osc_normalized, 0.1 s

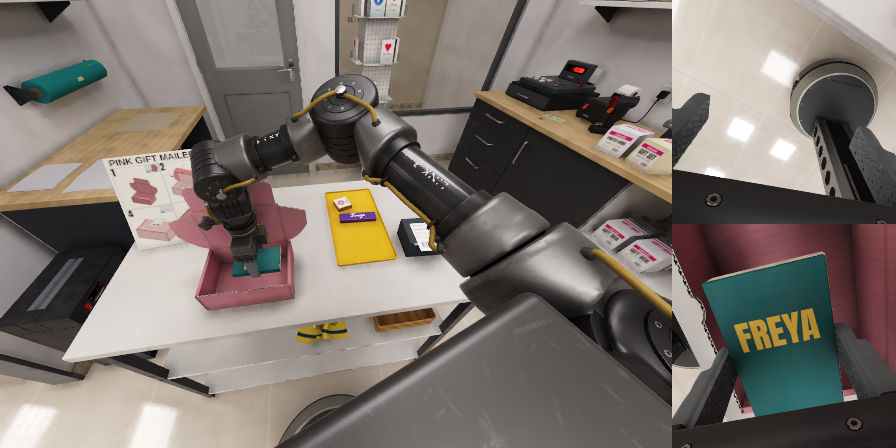R 529 4 117, 0 0 -100, 96 -29 0, 73. L 380 412 387, 0 0 -100, 0 -100 0, 110. Base. Head -26 46. Camera 123 -35 612, 63 -30 -72, -43 -90 0

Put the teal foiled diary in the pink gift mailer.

[0.010, -0.007, -0.088, 0.000, 0.000, 0.000, -0.15, 0.000, 0.000, 0.000, 0.000, 0.000, 0.000, -1.00, 0.000, 0.000, 0.000, 0.000, 0.000]
